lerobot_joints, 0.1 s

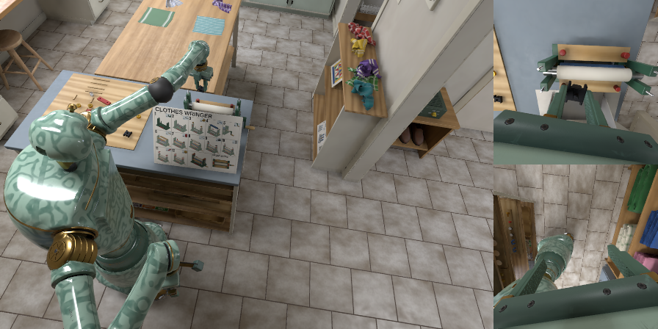R joints 124 76 -92 128 159 -133 103, 341 -331 273, 0 0 -100, 0 -100 0, 110. L joints 121 4 107 61 -87 -105 34, 517 530 257, 0 -1 -100, 87 -49 0, 31. Torso joints 333. Base. Camera 453 -537 1219, 17 52 -84, 98 -19 9
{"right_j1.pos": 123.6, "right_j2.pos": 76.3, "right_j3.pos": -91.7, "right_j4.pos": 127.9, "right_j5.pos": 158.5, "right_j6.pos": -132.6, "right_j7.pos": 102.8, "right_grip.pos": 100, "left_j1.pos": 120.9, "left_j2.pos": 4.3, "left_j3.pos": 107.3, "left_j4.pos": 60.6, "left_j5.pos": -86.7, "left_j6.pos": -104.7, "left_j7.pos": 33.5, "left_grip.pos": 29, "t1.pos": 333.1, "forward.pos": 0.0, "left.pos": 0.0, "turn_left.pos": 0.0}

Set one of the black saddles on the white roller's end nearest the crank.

{"right_j1.pos": 123.6, "right_j2.pos": 76.3, "right_j3.pos": -91.7, "right_j4.pos": 127.9, "right_j5.pos": 158.5, "right_j6.pos": -132.6, "right_j7.pos": 102.8, "right_grip.pos": 100, "left_j1.pos": 121.0, "left_j2.pos": 4.3, "left_j3.pos": 107.3, "left_j4.pos": 60.4, "left_j5.pos": -86.8, "left_j6.pos": -104.8, "left_j7.pos": 33.6, "left_grip.pos": 0, "t1.pos": 333.1, "forward.pos": 23.6, "left.pos": -14.5, "turn_left.pos": 0.9}
